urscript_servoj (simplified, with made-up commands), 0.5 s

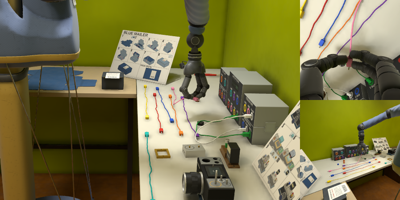R joints 97 40 -118 114 -70 -6 135, 671 -235 92, 2 -7 -100, 89 45 -2, 6, tips 0 -17 158, 15 8 160, -15 15 160. Torso joints 798. Base. Camera 90 -1874 640, 21 93 -31, 98 -22 3
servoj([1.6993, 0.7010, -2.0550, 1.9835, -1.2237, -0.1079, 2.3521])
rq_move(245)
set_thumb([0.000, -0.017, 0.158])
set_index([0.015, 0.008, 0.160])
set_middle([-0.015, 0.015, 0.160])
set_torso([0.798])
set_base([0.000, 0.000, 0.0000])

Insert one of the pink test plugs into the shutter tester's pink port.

servoj([1.7003, 0.6373, -2.0767, 1.8613, -1.1150, -0.1004, 1.7739])
rq_move(255)
set_thumb([0.000, -0.003, 0.150])
set_index([0.015, -0.004, 0.153])
set_middle([-0.015, 0.003, 0.154])
set_base([0.000, 0.000, -0.0004])
